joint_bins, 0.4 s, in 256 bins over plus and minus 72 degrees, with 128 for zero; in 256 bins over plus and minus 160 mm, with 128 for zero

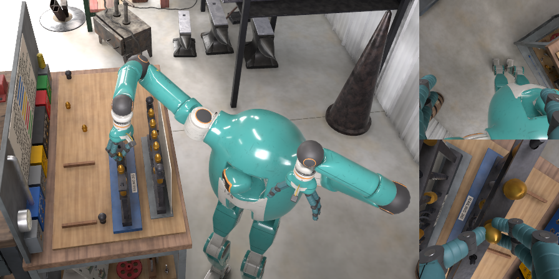R joints 98 124 -64 126 -65 97 -129, 276 -431 1134, 10 -5 -99, 92 -39 11, 7, tips 0 -11 142, 12 11 144, -12 15 145. L joints 132 80 -65 112 -42 113 -15, 276 209 1274, 0 0 -100, 0 -100 0, 126, tips 0 75 145, 12 -74 147, -12 -74 147. Torso joints 472. Base. Camera 1161 296 2446, -62 -27 -73, -45 89 6

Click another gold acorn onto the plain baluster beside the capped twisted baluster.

129 126 132 126 130 133 129 0 128 128 128 128 128 128 128 128 128 128 129 128 129 128 128 128 255 128 128 128 128 128 128 128 128 128 128 128 128 128
